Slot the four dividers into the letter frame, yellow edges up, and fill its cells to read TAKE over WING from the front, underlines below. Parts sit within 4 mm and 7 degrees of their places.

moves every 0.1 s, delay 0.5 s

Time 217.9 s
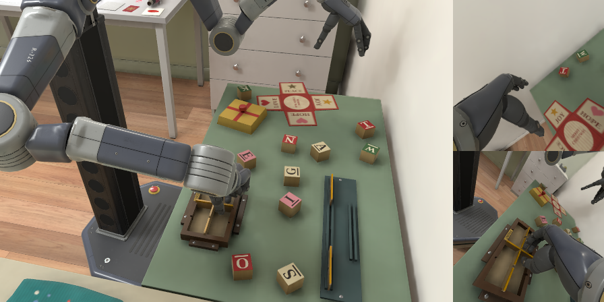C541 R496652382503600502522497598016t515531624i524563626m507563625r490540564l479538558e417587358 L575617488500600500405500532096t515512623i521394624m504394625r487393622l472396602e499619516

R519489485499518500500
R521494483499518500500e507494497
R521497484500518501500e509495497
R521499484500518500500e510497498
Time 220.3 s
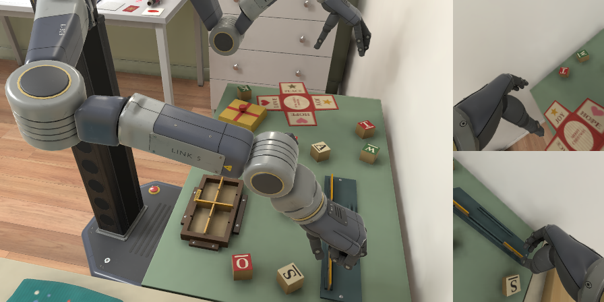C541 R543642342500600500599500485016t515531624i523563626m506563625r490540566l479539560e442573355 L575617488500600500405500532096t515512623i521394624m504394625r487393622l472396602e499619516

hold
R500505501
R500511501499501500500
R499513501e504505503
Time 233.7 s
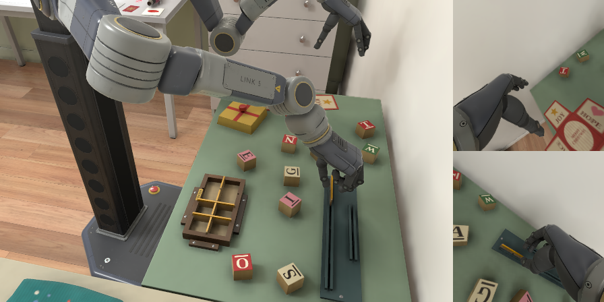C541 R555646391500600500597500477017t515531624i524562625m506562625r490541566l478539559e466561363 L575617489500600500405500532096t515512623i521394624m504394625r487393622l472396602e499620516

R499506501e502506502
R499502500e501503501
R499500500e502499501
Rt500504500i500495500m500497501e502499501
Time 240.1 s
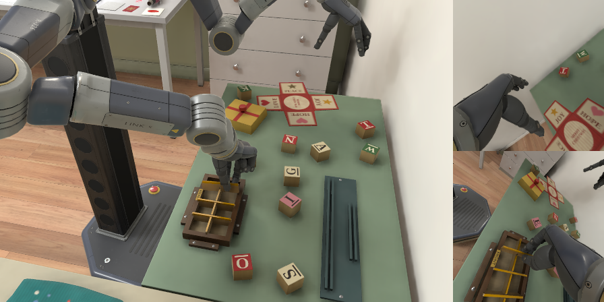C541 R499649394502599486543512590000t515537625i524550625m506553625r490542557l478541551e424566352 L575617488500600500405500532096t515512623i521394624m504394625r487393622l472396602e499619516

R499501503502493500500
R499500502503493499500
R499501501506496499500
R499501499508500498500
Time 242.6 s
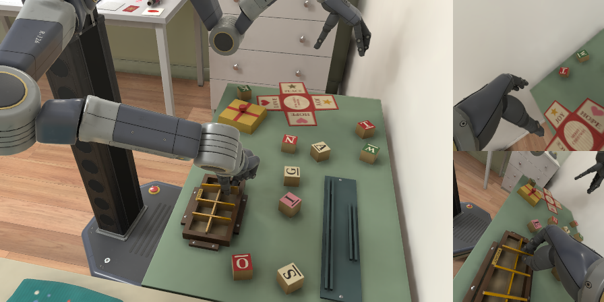C541 R499651393496600503537499593001t514536625i523550625m506553624r490542557l478541551e424574353 L575617488500600500405500532096t515512623i521394624m504394625r487393622l472396602e499619516

Ri500503499r500499504l500500504
Rr500499503l500500503
Rr500500502
Rr500500502l500500502
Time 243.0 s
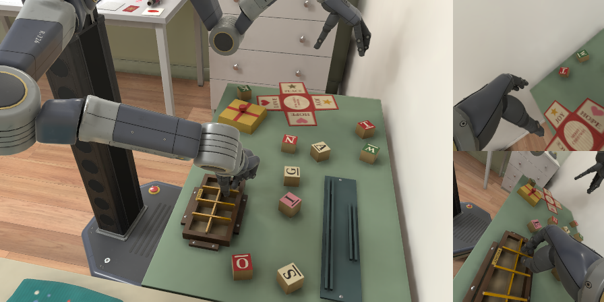C541 R499651393496600503537499593015t515530625i524559627m506560625r490541558l478540553e424574353 L574617488500600500405500532096t515512623i521394624m504394625r487393622l472396602e499619516

Rr500500502l501500502
Rr500500502
hold
R500497501l500500501
R500492501
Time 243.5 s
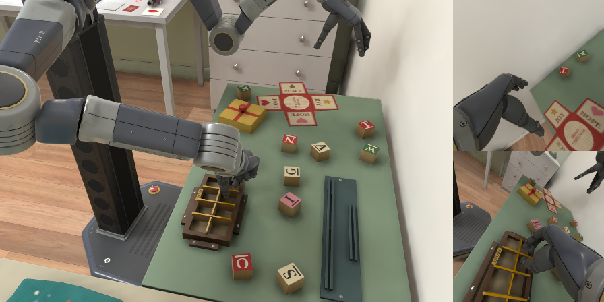C541 R499651393496600503537499593016t515531625i524562626m506562625r490540564l478539558e424574353 L575617488500600500405500532096t515512623i521394624m504394625r487393622l472396602e499619516

R503482500499502500500t500491500i500509500m500509500
R507472498499506500500t500486500i500514500m500514500
R519472495500510499500e507484497
R535479491499513499500e519487498
R545488489499515499500e527493500
R548496488499515498500e532500503
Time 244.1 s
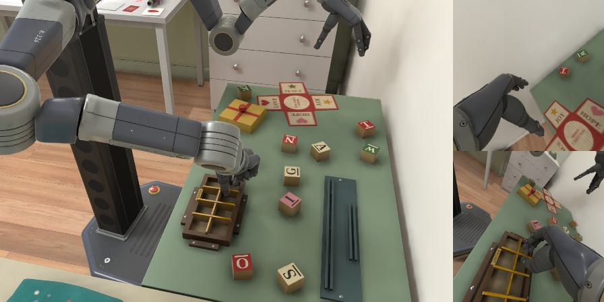C541 R500649393496600503537499593017t515531625i524562626m506563625r490540566l479539560e424572353 L575617488500600500405500532096t515512623i521394624m504394625r487393622l472396602e499619516

R544503488498514498500e529502504
R537508491498512499500e527506506
R525511494499509499500e518507505
R512513498499506498500
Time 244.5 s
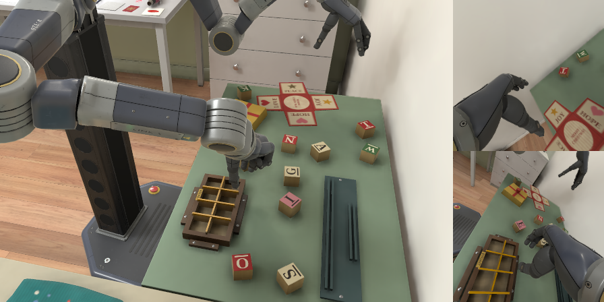C541 R509639391497600502550500587043t515518625i524576626m506576625r490540566l479539560e427567352 L574617489500600500405500532096t515512623i521394624m504394625r487393622l472396602e499619516

R503510500499503499500
R500504500
hold
hold
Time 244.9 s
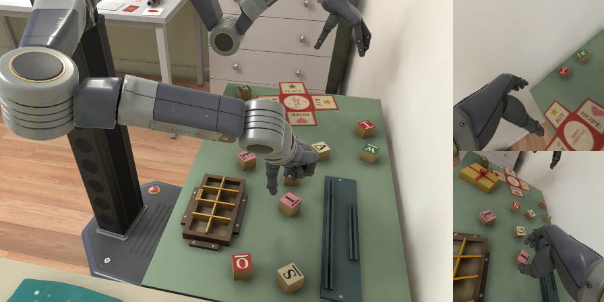C541 R530640385499600501568500573044t515517625i524576626m506576625r490540566l479539560e442568354 L575617488500600500405500532096t515512623i521394624m504394625r487393622l472396602e499619516

R499500501
R498507501
R498514501500501500500
R499515501
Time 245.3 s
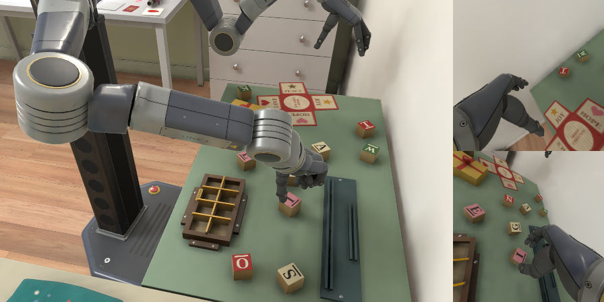C541 R532644384500600500571500571044t515517625i524576626m506576625r490540566l479539560e442570354 L574617488500600500405500532096t515512623i521394624m504394625r487393622l472396602e499619516

R499513501
R499507501
hold
hold
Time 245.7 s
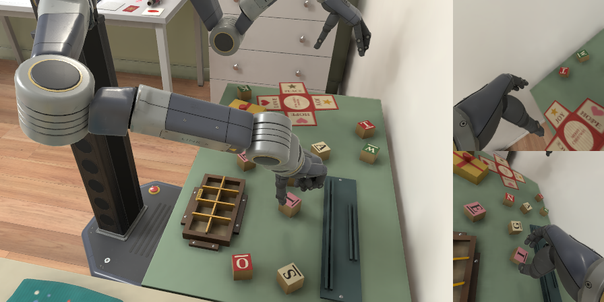C541 R531647384500600500571500570044t515517625i524576626m506576625r490540566l479539560e442572355 L575617489500600500405500532096t515512623i521394624m504394625r487393622l472396602e499619516

Rt500506500i500494500m500495500
hold
Rt500506500i500494500m500495500
Rt500505500i500493500m500495500
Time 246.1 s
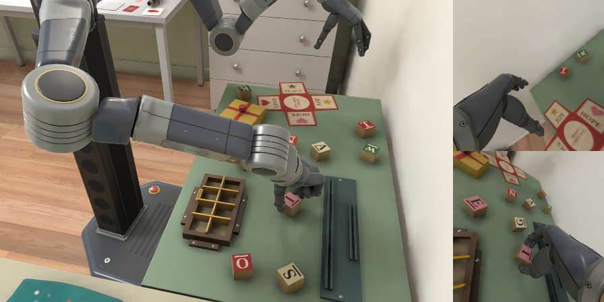C541 R531651384500600500571500570044t515517625i524576626m506576625r490540566l479539560e442575355 L575617488500600500405500532096t515512623i521394624m504394625r487393622l472396602e499619516

Rt500505500i500493500m500495500
Rt500500499i500499499m500498500
Rt501506499i499497499l500500499
Rt501508498m500499499r500500498l500500497
Ri499496499r500500497l501500497
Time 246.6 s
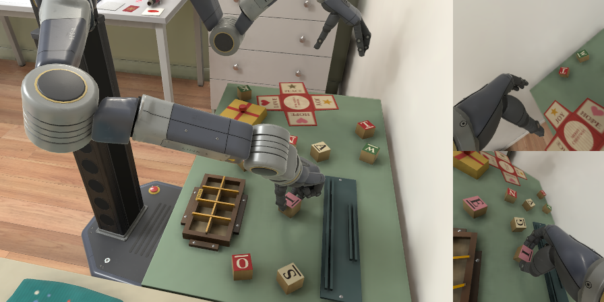C541 R531651384500600500571500570033t515523625i524570626m506571625r490540566l479539560e442575355 L575617488500600500405500532096t515512623i521394624m504394625r487393622l472396602e499619516

Rm500498499e498507502
Ri500495499r500500497l501501498e497515504
R499497501l500500498
R499490501
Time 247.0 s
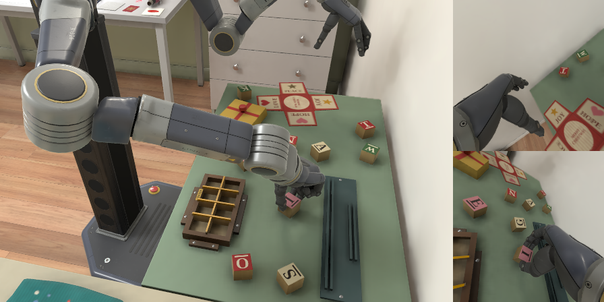C541 R531651384500600500571500570031t515523624i524568626m506569625r490540565l479539559e442575355 L575617488500600500405500532096t515512623i521394624m504394625r487393622l472396602e499619516

R499483501500501500500r500501498l500501498
R499478501500504500500
R498478500500509500500
R497482501500514500500r499501499
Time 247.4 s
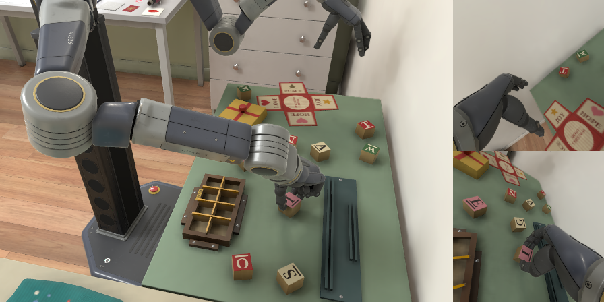C541 R531650384500600500571500570030t515523624i524568626m506570625r491540562l479540555e441578356 L574617488500600500405500532096t515512623i521394624m504394625r487393622l472396602e499619516

R496486502499517500500
R495488501499519501500
R493488501500519501500
R492489502500518500500e497473497
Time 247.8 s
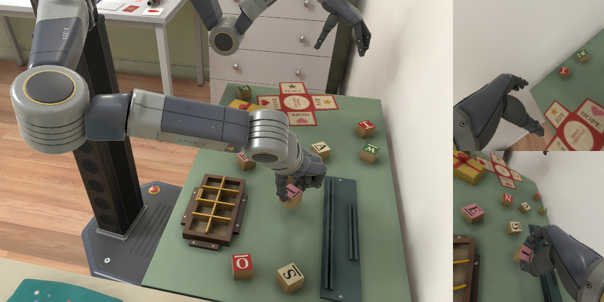C541 R531642384500600500576500565030t515523624i524568626m506570625r491540560l479541554e439573354 L575617488500600500405500532096t515512623i521394624m504394625r487393622l472396602e499619516

R491490503500518500500
R490491502500519501500
R489493502500519501500
R488494503500519501500
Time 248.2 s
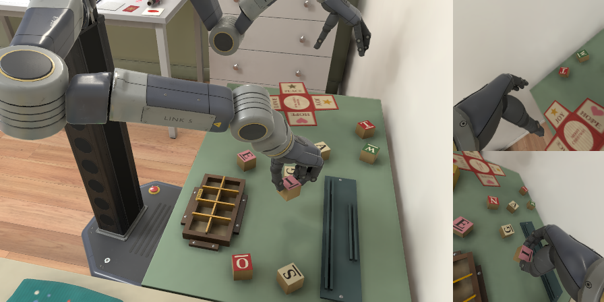C541 R529637384499600499591502542030t515523624i524568626m506570625r490541559l479541554e435564352 L575617488500600500405500532096t515512623i521394624m504394625r487393622l472396602e499619516

R487495503500519501500
R487496502500519501500
R487498502500519501500
R487498502500519501500e498508499
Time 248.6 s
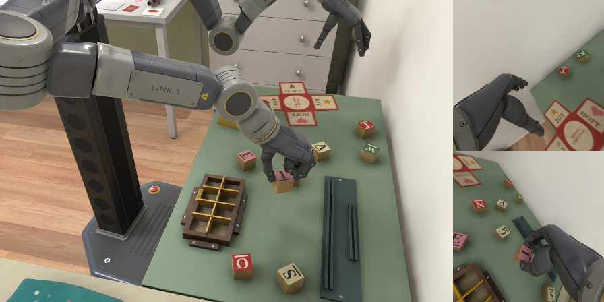C541 R526634385498600499598502519030t515523624i524568626m506570625r490541559l479541554e434555352 L574617489500600500405500532096t515512623i521394624m504394625r487393622l472396602e499619516

R487498502500519501500e499508500
R487499502500519501500e501509500
R487499502501518501500e502510501
R487499502500518501500e503509500
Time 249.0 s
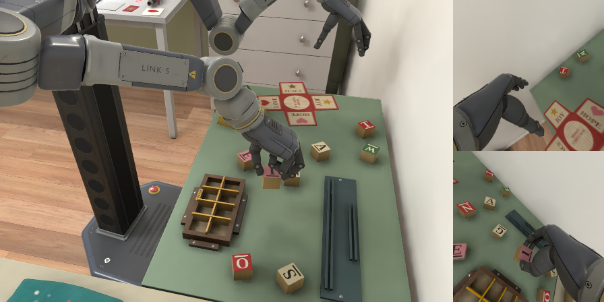C541 R519632386496600500599504487030t515523624i524568626m506570625r490541559l479541554e430555351 L574617488500600500405500532096t515512623i521394624m504394625r487393622l472396602e499619516

R487500502500518501500e506509501
R487500503500518500500e506509501
R486499503500519501500e506508500
R486500503501519501500e509508502
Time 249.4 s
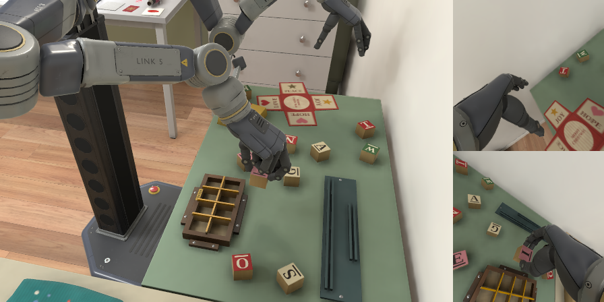C541 R514631386495600502591505460030t515523624i524568626m506570625r490541559l479541554e429559351 L575617488500600500405500532096t515512623i521394624m504394625r487393622l472396602e499619516

R487500502500518501500
R487500502500518501500
R487499502501518501500
R486499503501518500500e508507502
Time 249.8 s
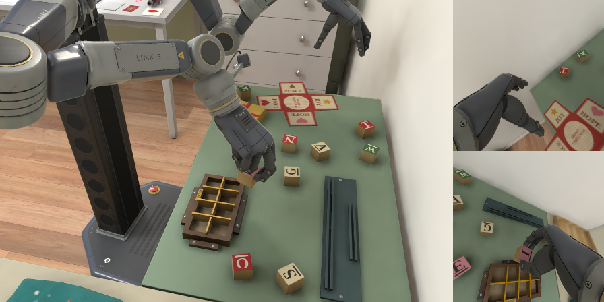C541 R509631387496600503579505438030t515523624i524568626m506570625r490541559l479541554e430562352 L575617488500600500405500532096t515512623i521394624m504394625r487393622l472396602e499619516

R486500502500518500500e512502503
R486501502500518501500e511503502
R487501502501518501500e508508503
R487502502501519501500e506512503
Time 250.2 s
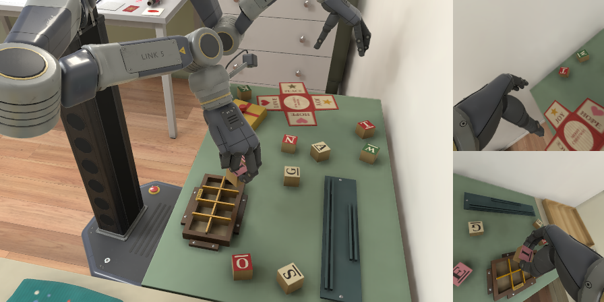C541 R503632388496600506555507417030t515523624i524568626m506570625r490541559l479541554e434567353 L575617489500600500405500532096t515512623i521394624m504394625r487393622l472396602e499619516

R487503502501519500500e508508504
R487503502500518500500e511497502
R487505502500518501500e514489501
R489506502501518500500e510493501
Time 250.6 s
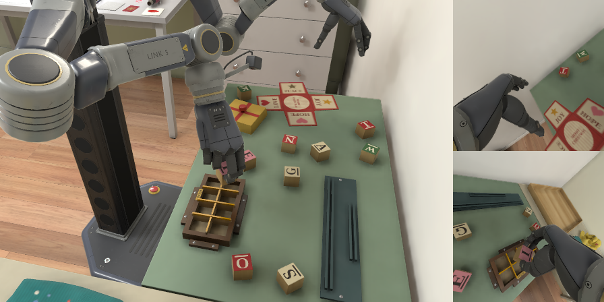C541 R497632388498600508530508405030t515523624i524568626m506570625r490541559l479541554e437569353 L575617489500600500405500532096t515512623i521394624m504394625r487393622l472396602e499619516

R491507502501517500500e509494501
R492508502501515500500e509496502
R494509501500512500500
R496510501500506500500
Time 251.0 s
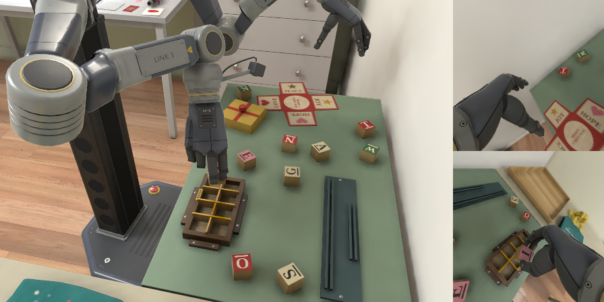C541 R492634389500600509502509400030t515523624i524568626m506570625r490541559l479541554e442569354 L574617488500600500405500532096t515512623i521394624m504394625r487393622l472396602e499619516

R498509501
R499505500500500500500
hold
hold
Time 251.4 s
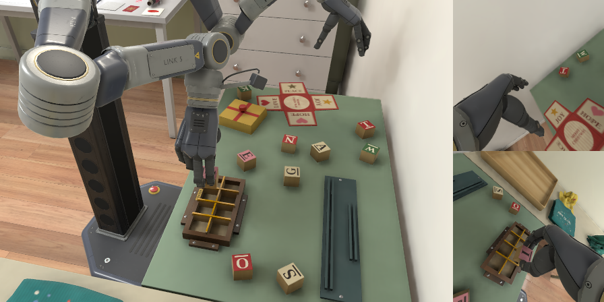C541 R489637390502599510481510402030t515523624i524568626m506570625r490541559l479541554e444567354 L575617489500600500405500532096t515512623i521394624m504394625r487393622l472396602e499619516

R499505500503502500500
R499511499505504500500t502506499i499495499m500497499
R499509499504503500500
R500505499
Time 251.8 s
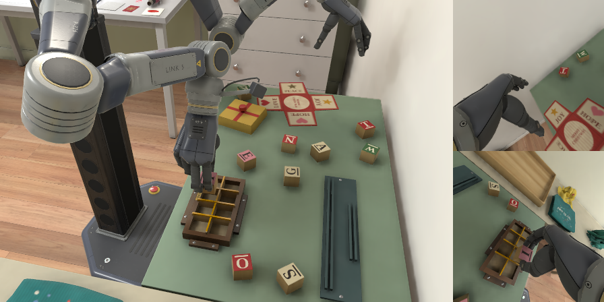C541 R488640390502599510478510403030t515523624i524568626m506570625r490541559l479541554e444570355 L575617488500600500405500532096t515512623i521394624m504394625r487393622l472396602e499619516

R500502498
R501501498
R502501499498500500500
R502503501496500501500
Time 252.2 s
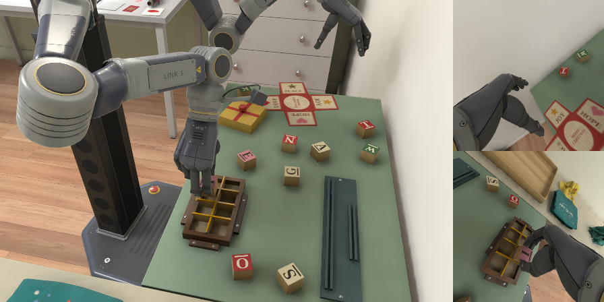C541 R488644389503599515474515405030t516523624i524568626m507569625r490541559l479541554e441572355 L575617488500600500405500532096t515512623i521394624m504394625r487393622l472396602e499619516

R501504503494500501500e517501505
R500504504493500501500
R499505504493500501500
R499506505494500501500
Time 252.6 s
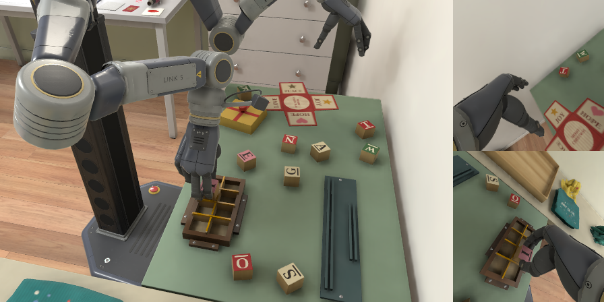C541 R489645388503599515474515405030t516523624i524568626m507569625r490541559l479541554e441572355 L575617489500600500405500532096t515512623i521394624m504394625r487393622l472396602e499619516

R499506503496500501500t500506499
R499505501t500505499i500497499m500499499
R499503501t500502500i500499500m500499500
Rt500499500i500501500m500501500
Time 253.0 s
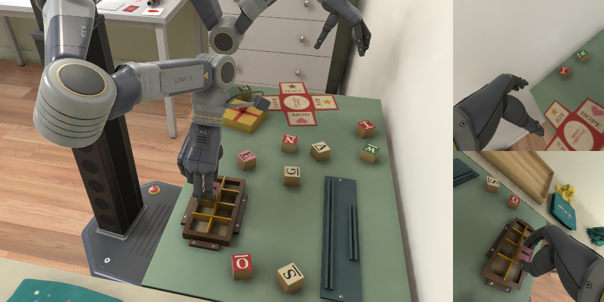C541 R489647389501600505474505404030t516523624i524568626m507569625r490541559l479541554e449574357 L575617489500600500405500532096t515512623i521394624m504394625r487393622l472396602e499619516

Rt500498500i500502500m500502500
Rt500497500i500504500m500504500
Rt501496500i500505500m500505500
Rt500497500i500506500r500500502l500499502
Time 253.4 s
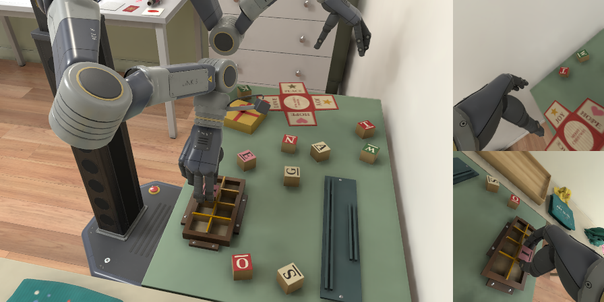C541 R489650390499600502474501403031t515523624i524568626m507569625r490541559l479541554e451576359 L575617489500600500405500532096t515512623i521394624m504394625r487393622l472396602e499619516

Ri500503500r500500503l500498503
Rr500500504
Rr500501503l501499503
Rr500500502
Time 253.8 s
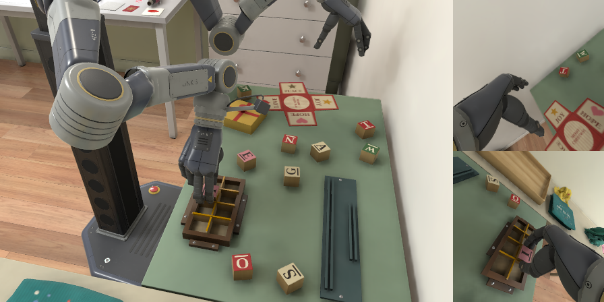C541 R489650390499600502474501403036t515520624i524571626m507572625r490541559l479541554e451576359 L575617489500600500405500532096t515512623i521394624m504394625r487393622l472396602e499619516

Rr500500502
Rl500500501
R500498500r500500502l500500501
R500493500r500499501
